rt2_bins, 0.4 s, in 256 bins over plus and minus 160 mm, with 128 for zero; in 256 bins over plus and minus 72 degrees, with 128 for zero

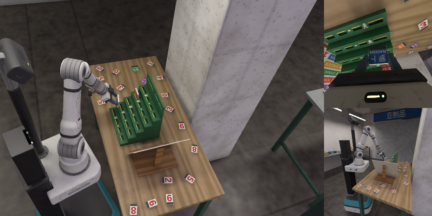R 450 252 173, 57 -18 -80, 41 91 9, 57. Base. Camera -121 -819 1572, 43 48 -77, 82 -56 11

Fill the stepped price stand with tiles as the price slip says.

0 115 141 66 117 123 143 146 128 128 128
